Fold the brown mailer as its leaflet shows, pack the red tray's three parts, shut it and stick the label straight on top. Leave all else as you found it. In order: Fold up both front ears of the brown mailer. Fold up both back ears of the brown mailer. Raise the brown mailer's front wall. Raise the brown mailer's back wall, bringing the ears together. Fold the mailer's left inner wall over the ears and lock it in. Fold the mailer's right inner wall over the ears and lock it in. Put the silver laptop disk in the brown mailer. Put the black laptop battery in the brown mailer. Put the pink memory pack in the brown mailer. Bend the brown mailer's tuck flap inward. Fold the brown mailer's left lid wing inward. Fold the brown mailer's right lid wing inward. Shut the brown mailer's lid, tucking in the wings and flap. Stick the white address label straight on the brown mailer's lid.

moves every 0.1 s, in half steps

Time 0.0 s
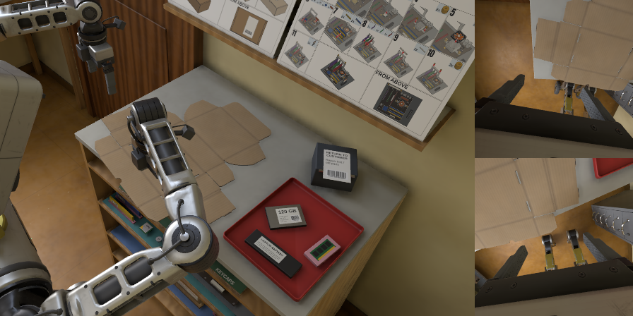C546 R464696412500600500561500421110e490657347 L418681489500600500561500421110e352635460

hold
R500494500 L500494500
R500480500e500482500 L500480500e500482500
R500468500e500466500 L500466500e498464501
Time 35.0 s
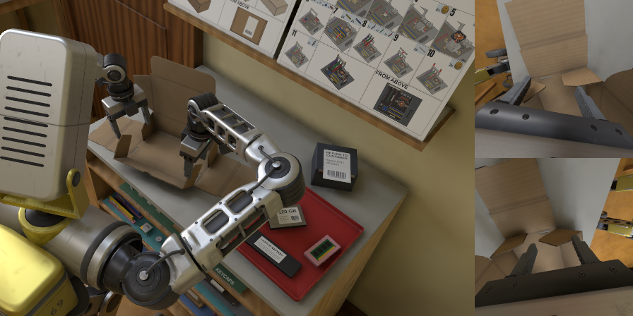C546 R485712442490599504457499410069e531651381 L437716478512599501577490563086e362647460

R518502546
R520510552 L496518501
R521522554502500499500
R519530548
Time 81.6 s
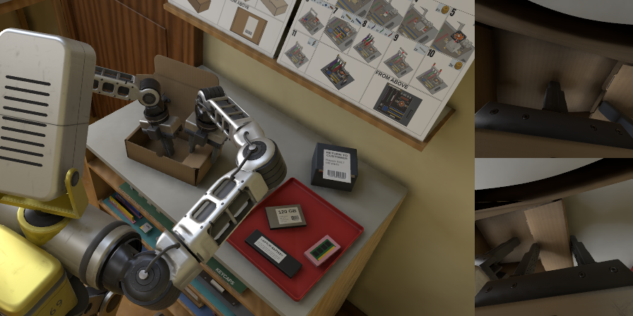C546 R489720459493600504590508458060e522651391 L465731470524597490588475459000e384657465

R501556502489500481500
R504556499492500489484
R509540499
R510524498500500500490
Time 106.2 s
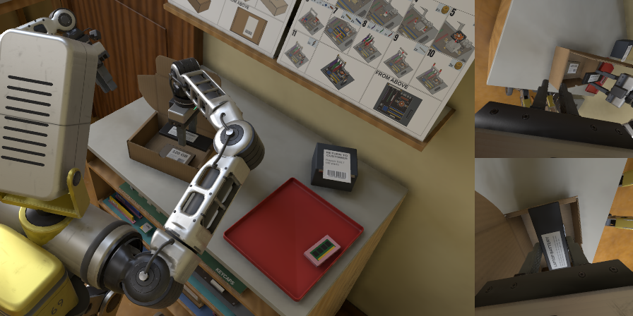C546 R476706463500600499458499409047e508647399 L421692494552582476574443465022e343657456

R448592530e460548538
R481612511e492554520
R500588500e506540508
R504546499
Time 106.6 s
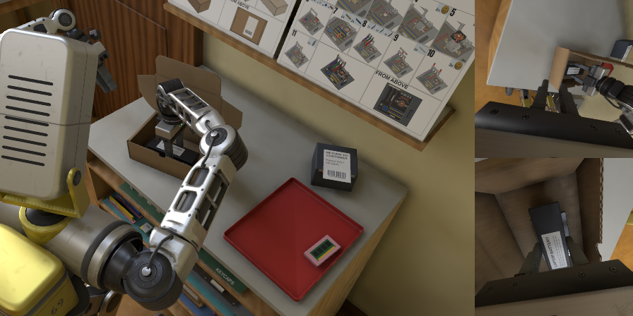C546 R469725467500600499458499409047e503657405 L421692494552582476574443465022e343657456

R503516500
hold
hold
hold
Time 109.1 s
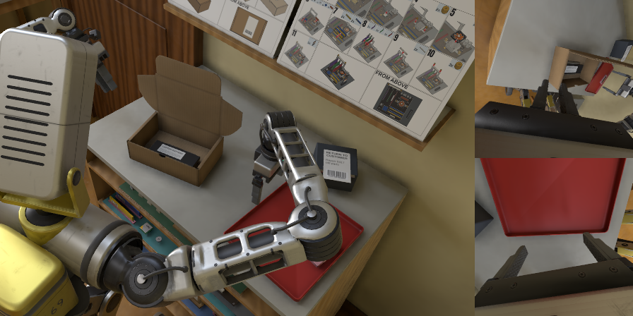C546 R536709421500600500443500418110e545651349 L421692494552582476574442465022e342657456

R589522415498522501500
R589520418497522500500
R589522418499522498500
R589522418500522500500e499530430
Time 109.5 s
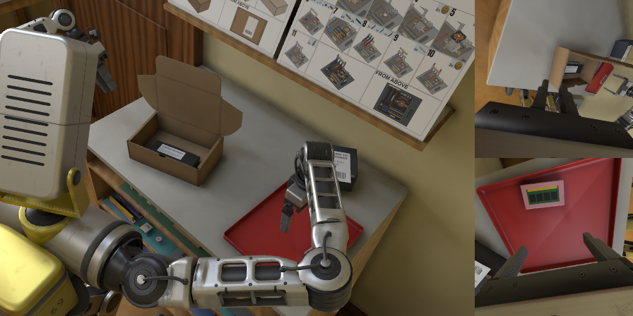C546 R555714403500600500430500428110e547659331 L421692494552582476574442465022e342657456

R584520418500520500500e496528439
R564516438499516498500e495522455
R536510467e497510478
R513502491
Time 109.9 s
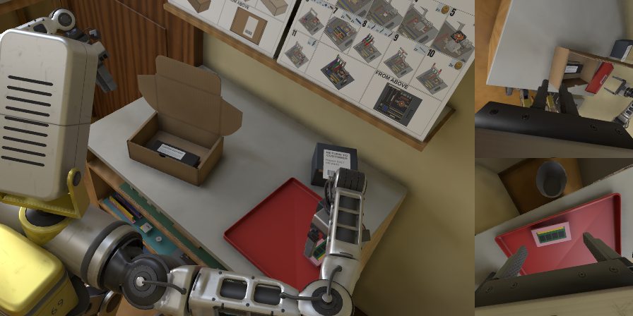C546 R569718390500600500423500437110e546664321 L421692494552582476574443465022e342657456

hold
hold
hold
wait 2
R498500501
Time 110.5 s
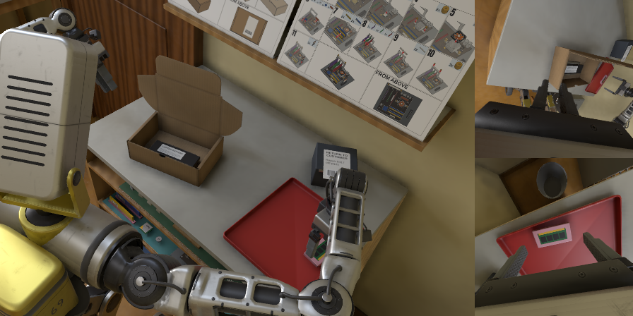C546 R569717390500600500423500436110e546664321 L421692494552582476574443465022e342657456

hold
hold
hold
R501538504500498500500
R500570507500496500500
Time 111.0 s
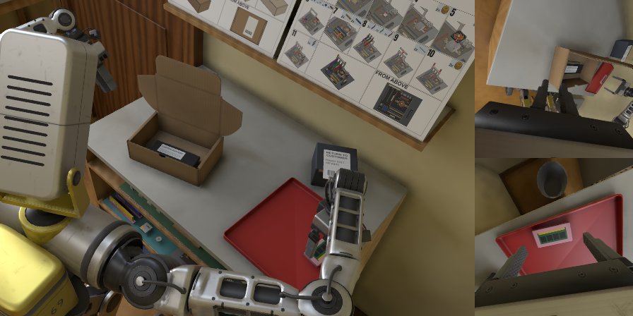C546 R569720390500600500423500436110e546664322 L421692494552582476574443465022e343657456

R501564504
R501536502
R500516500
hold
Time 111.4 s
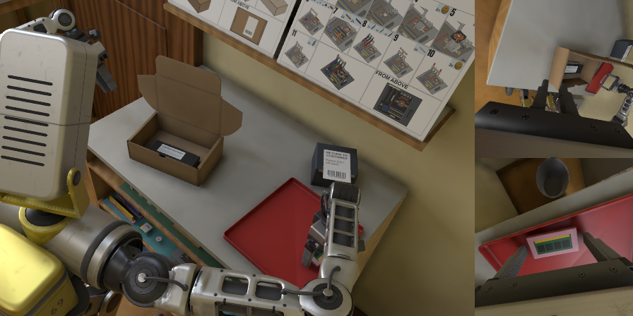C546 R569730391500600500424500435110e547666323 L421692494552582476574443465022e342657456

hold
R500500500500500500471
hold
hold
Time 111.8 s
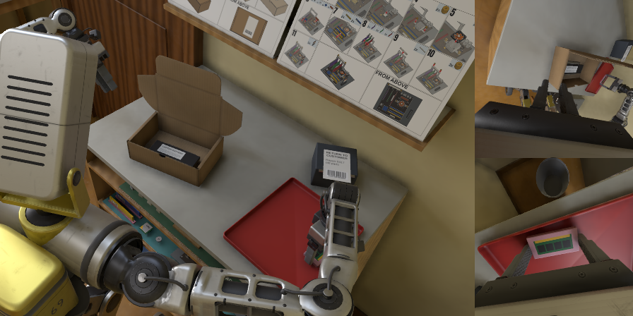C546 R569730391500600500424500435089e547666323 L421692494552582476574443465022e342657456

hold
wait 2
R497446502500498500500
R488396511500494500500
R459400539500486500500e500462527
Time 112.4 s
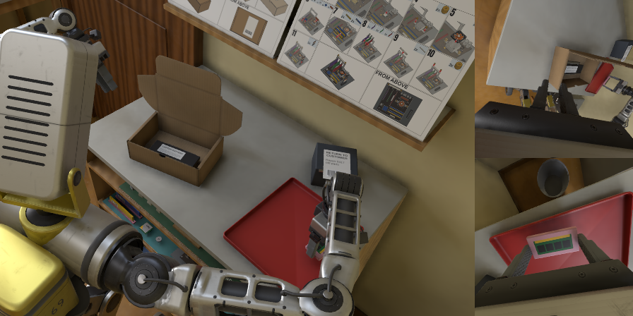C546 R568719392500600500425500433089e547664323 L421692494552582476574443465022e343657456

R430436567500480500500e501456553
R412464584498476501500e500458569
R406478589500476500500e497464578
R404486590501476502500e491464585
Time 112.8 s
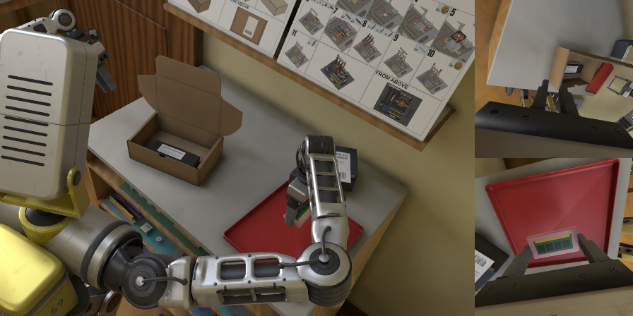C546 R551709408501600499437500422089e546655337 L421692494552582476574443465022e343657456

R404486590501476502500
R404484590501476502500
R404486590501476502500
R406486589500480500500
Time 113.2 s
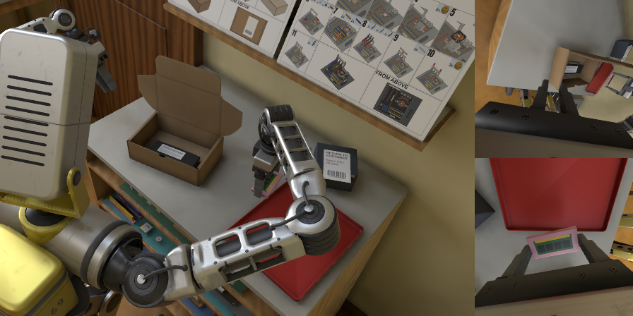C546 R530706428500600500452499412089e542649357 L421692494552582476574443465022e342657456

R405486587500486500500
R398488581e447480591
R393494573503498500500e441482586
R389496568e436488579
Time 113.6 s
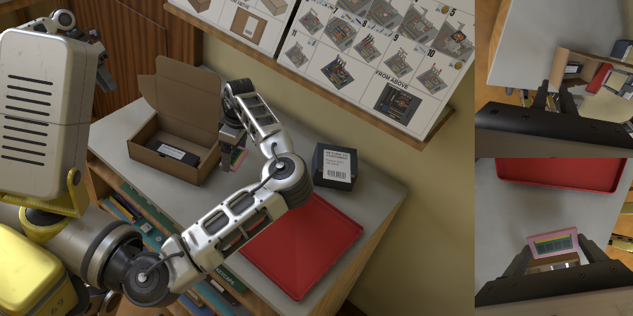C546 R511704444500600499458499409089e531645378 L421692494552582476574443465022e342657456

R386498564
R385500562
R385504559
R391518557
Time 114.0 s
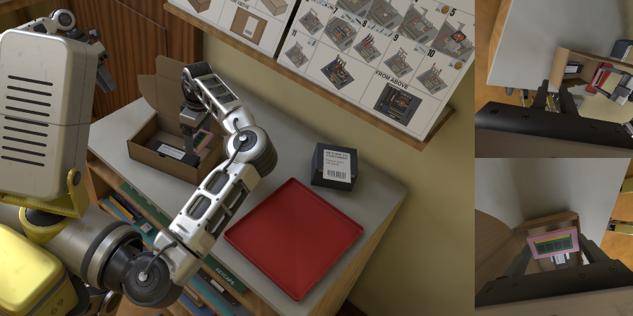C546 R483704459500600500458500409089e514646394 L421692494552582476574443465022e343657456

R402538552
R438578534
R476606515e483544524
R497586502e501534512
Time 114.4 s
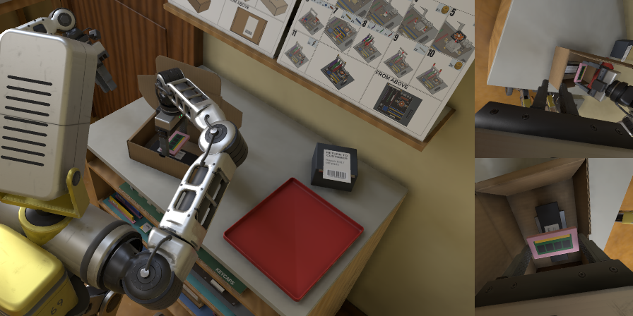C546 R469719467500600500458500409089e503654404 L421692494552582476574443465022e342657456

R500546500
R502518499
hold
hold
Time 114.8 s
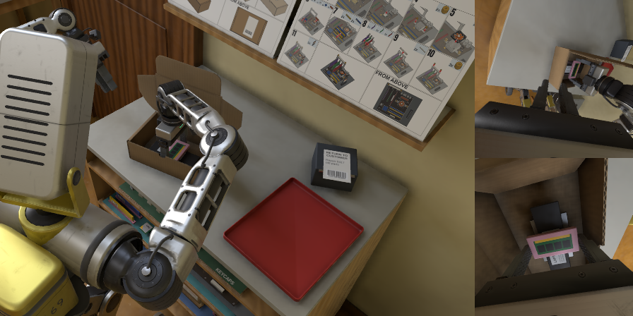C546 R469725467500600500458500409089e503657405 L421692494552582476574443465022e342657456

hold
hold
R500500500500500500514 L513466508476474505500
R500492500 L525430514452448512508
R501456502 L533416516444438515500
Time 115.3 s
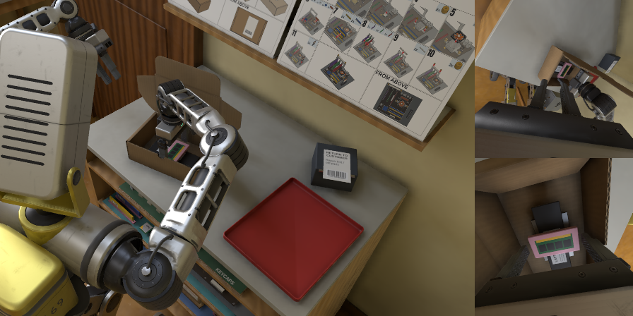C546 R469724467500600500458500409103e503656405 L425682496554579470582443497030e347654458

R498416501502500503500 L538420515444438515500
R491406494508500519500 L549428510445438512500
R482424485515500536460 L562438505445438512500e552494512
R467458474523500550460 L573452500443436513500e550510516
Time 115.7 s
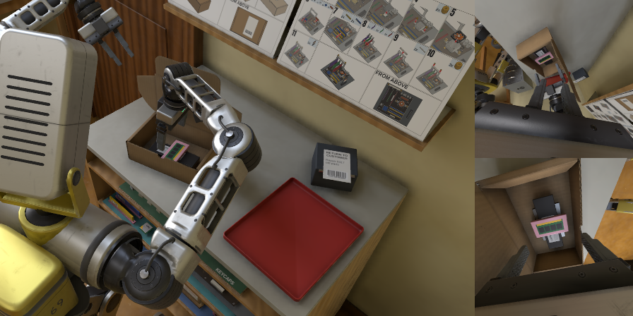C546 R466706465482598509458501409089e510650399 L436667498562571466574462555030e359649461

R447488464527500559460 L578464496444436515500e548512515
R440506457527500562460 L580468495446440514500e544508510
R444508459525500556460 L574472494451446510500e537504508
R463506475515500536466 L548486495469464507500e520506503
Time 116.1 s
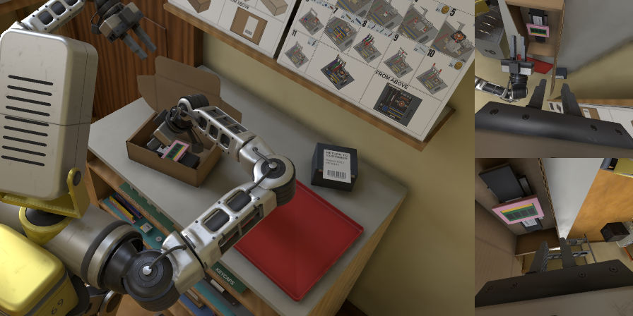C546 R454706456445579526458501409009e529659387 L452661497569565468546496589030e369651463

R483502490506500515500 L520494498485482503500e507506503
R493500497502500506500
hold
hold
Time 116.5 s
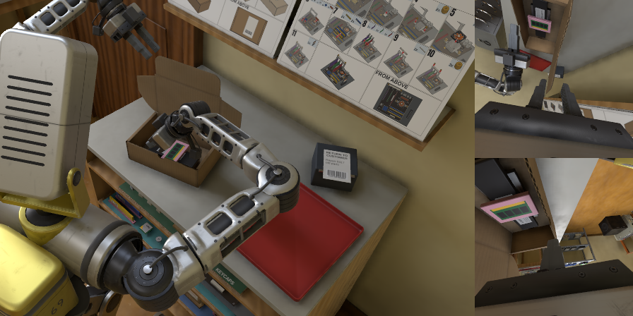C546 R453706456442576527458500409000e531662385 L453661496570564468542499591030e370651463

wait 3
L500498500
L499498498
L499498498
hold
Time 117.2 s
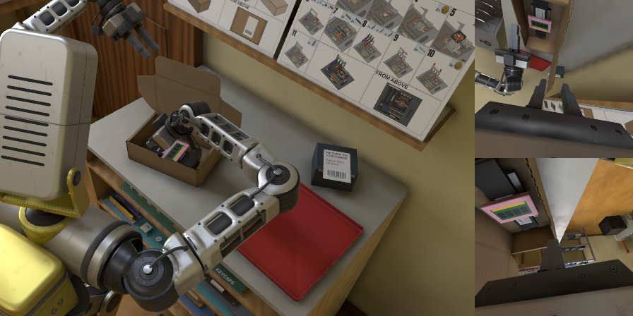C546 R453706456442576527458500409000e531662385 L453660496570564468542499591030e370651463

hold
hold
R498516497 L522524487
R495532496 L545546473500500500478
R494538499499500498500 L548548474
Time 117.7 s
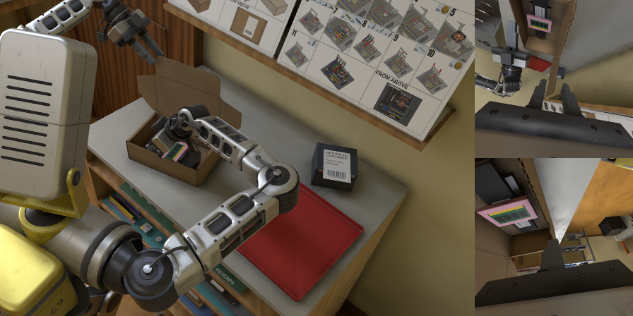C546 R453710455442577527458500409000e531663385 L458665493570564468542499591030e370653464

R494532502498500497500 L535534480503500498500
R497524500 L513518481525500487500
L495510479550500477500
L482508471567500470500e393516477
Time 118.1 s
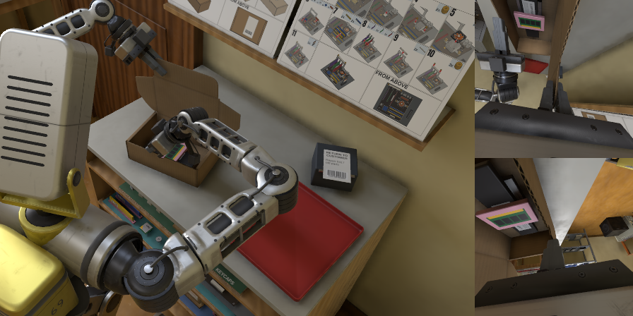C546 R452711456442577528458501409000e531664386 L462670488575563480541479589007e361657463

R496524498 L480510465572500466500e392520468
L481514469578500465500e401528464
L485518479583500461500e416534464
L490518485575500464500e435524467
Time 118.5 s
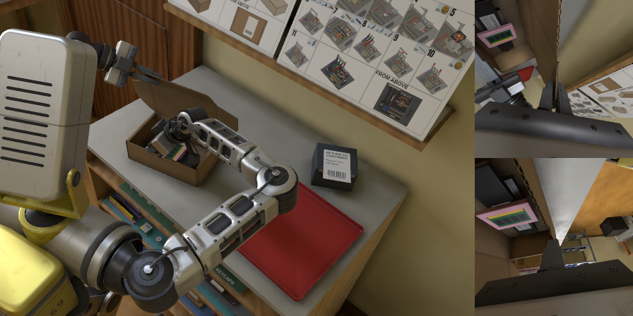C546 R452711456442577528458501409000e531664386 L458672481590542512527425560008e341662456

L493514493558500474500
L497512500543500482500
L500512503537500483500
L498512501536500482500e489552498
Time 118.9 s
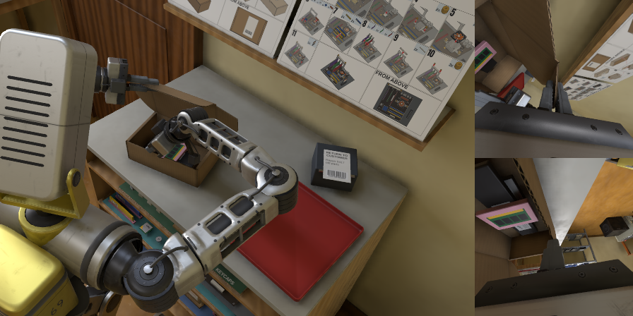C546 R452711456442577528457501409000e531664386 L457674480595520523513405529008e334666453

Re498506504 L498512501536500482500e492572499
L501512504536500482500
L502510506535500483500
L502510506533500484500
